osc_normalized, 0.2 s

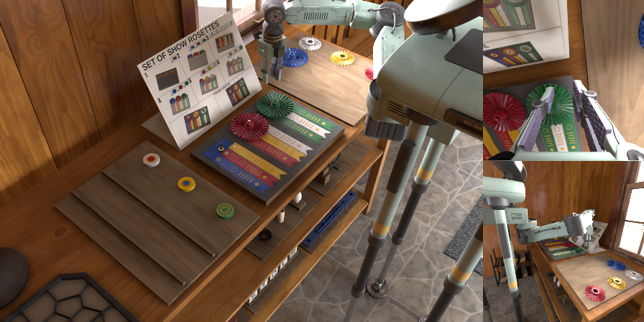R 684 -60 102, 0 1 -100, -18 -98 -1, 33. Base. Camera -144 1063 1132, 45 -53 -72, -76 -65 0

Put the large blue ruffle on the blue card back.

[0.091, -0.271, -0.005, 0.004, 0.008, -0.069, 0.45, 0.000, 0.000, 0.000]
